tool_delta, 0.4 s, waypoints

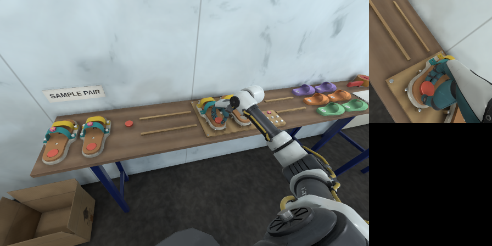R 197 531 569, 1 100 1, -64 0 77, 31, tips 15 22 125, 24 68 126, 6 69 126, -10 42 58, -22 41 52. Base. Head -30 40. Camera 583, 3 71 71, 100 -4 0

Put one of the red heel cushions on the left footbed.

R500500501500500500499t500499500i500501500m500501500r500500500l500500500 B500500500 E501500
